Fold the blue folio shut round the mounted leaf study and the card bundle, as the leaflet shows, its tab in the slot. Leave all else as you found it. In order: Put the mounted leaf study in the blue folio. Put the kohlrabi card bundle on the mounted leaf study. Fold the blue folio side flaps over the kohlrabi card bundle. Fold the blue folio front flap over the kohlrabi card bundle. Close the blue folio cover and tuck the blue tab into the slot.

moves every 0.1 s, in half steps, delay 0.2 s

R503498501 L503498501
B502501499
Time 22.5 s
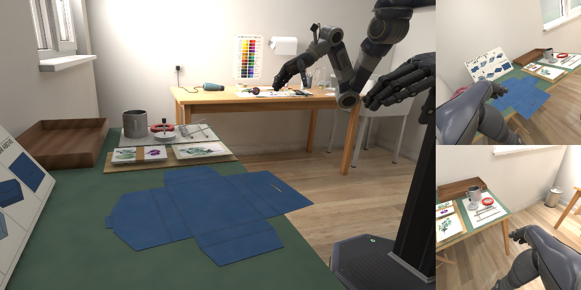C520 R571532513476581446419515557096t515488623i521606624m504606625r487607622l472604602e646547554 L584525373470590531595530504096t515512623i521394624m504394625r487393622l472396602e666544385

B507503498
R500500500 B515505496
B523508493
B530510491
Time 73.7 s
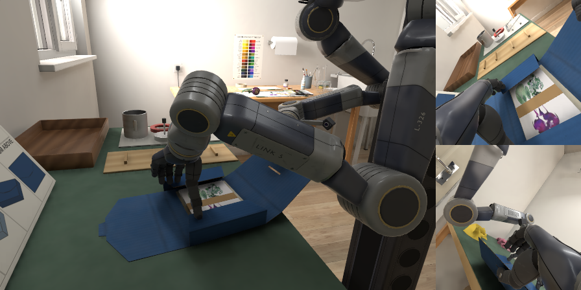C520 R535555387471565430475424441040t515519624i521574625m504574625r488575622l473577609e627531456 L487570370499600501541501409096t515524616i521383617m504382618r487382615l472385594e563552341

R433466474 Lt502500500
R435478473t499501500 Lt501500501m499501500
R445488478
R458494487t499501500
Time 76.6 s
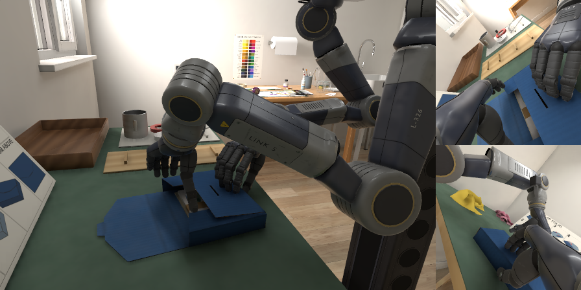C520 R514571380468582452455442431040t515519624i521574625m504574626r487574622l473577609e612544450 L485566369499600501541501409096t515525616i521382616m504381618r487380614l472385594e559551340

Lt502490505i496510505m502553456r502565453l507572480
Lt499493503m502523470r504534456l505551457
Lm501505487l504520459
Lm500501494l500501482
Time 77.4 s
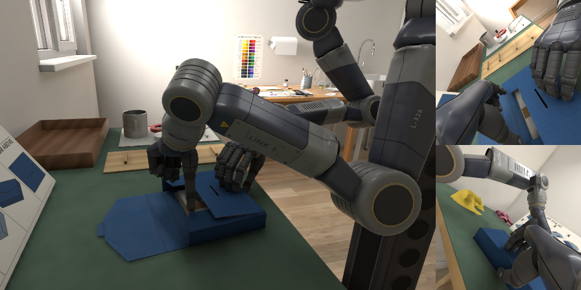C520 R514571380468582452455442431040t515519624i521574625m504574626r487575622l473577609e612544450 L485566369499600501541501409072t515513623i515396624m506456575r490460570l478461562e559551340

L463482484499478498500t500489498i500506499r500500499
L462488479497478499500t500489491i500508489
L461494477498476501500t500487483i500509485
L460498479498476501500t501490485i501510483
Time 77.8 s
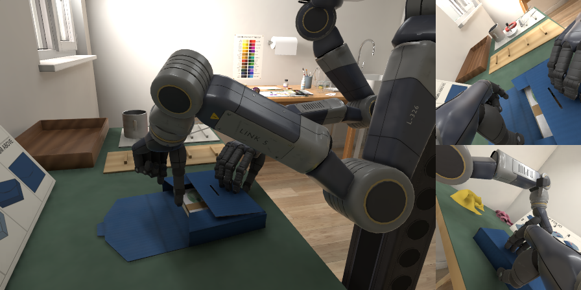C520 R514571380468582452455442431040t515519624i521574625m504575625r487575622l473577609e612544450 L478563366501600501552500415051t515499624i515410626m506456575r490460567l479461560e555548338

L460502476499478498500t500496491i500503492
L460506476499478498500t500499499i500500499
Rm500498500 L460506476498476501500t500494499i501505499m500500498r500500499l500500498
L460508476498476501500t500498499i501502498m501500500r500499500l500500499
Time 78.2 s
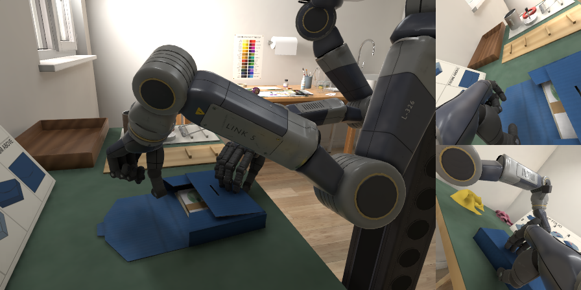C520 R514571380468582452455442431040t515519624i521574625m504575625r487575622l473577609e612544450 L469562361502600500566499425031t516485608i516422609m506456575r490460566l479461560e551546337

Rm500498501 L463510476497476499500t500494498i500506498m500500499r500500499l500500499
L467512479497478499500t500502500i500499500m500500501r500500501l500500501
L471516481497478499500t500502500
Rm500499500 L476522485498476501500i500497500
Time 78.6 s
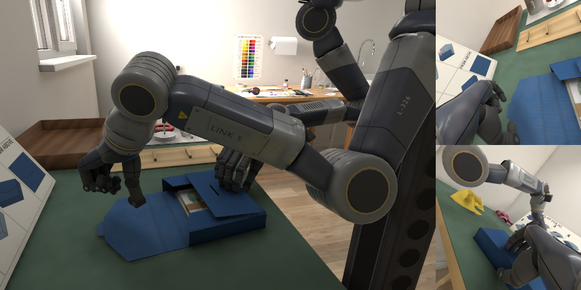C520 R514571380468582452455442431040t515519624i521574625m504574625r487575622l473577609e612544450 L460564355503600499579497439026t516481607i516425607m506456574r490460566l478461559e547544337

L480526487498476501500
L485530491499478498500
L488534493499478498500
Rm500500499 L493534497498480501500
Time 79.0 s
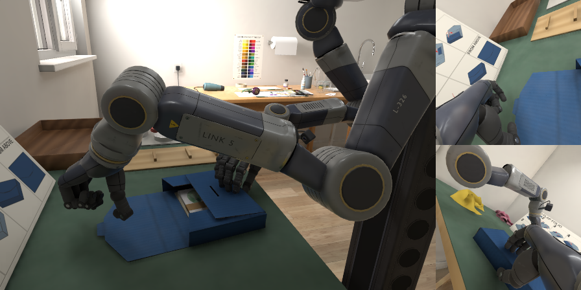C520 R514571380468582452455442431040t515519624i521574625m504574626r487575622l473577609e612544450 L454569352504600498588496453028t516483607i516423608m506456574r490460566l478461560e546544338

L497530499498484501500
L500520500498490501500
L501508502
L501502502500498500500
